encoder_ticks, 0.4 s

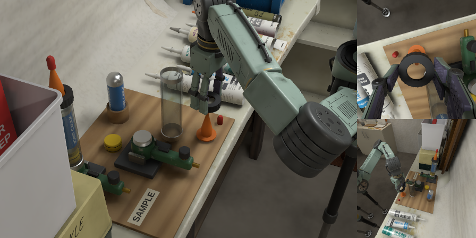R joints -57 110 64 127 -122 -97 -32, 544 -78 135, 0 0 -100, 71 71 0, 58. Torso joints 619. Base. Camera 700 813 877, -7 -74 -67, -100 9 0
1400,3304,2772,3493,659,946,1686,58,619,0,0,2048

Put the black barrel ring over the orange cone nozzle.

1401,3295,2787,3502,672,954,1683,53,619,0,0,2048
